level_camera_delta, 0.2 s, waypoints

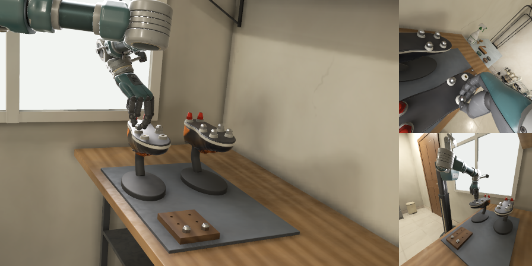R -136 328 1327, 0 100 2, 79 1 -61, 12, tips 14 33 124, 24 60 126, 6 59 126, -10 42 56, -22 42 51. Base. Camera 533, 2 25 97, 100 -10 0

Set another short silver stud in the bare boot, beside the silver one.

R500502500499555500488t502508497i499495498m500496498r500500501l500500500 B500500500
